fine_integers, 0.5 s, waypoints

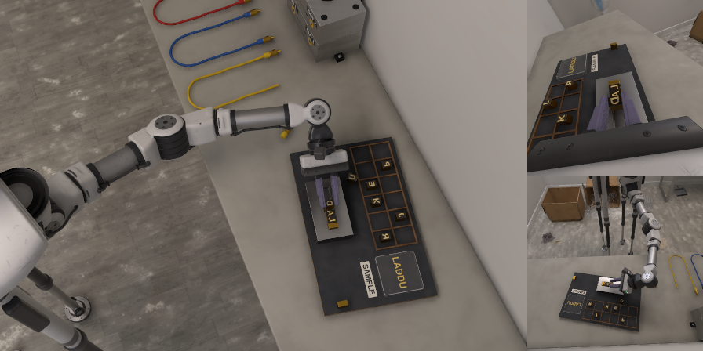R 801 -366 922, -45 -71 -54, -84 54 0, 23. Camera 274 -729 2444, 27 31 -91, 74 -67 -1
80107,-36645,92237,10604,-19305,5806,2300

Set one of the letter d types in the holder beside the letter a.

80036,-36791,91005,10611,-19297,5808,1100
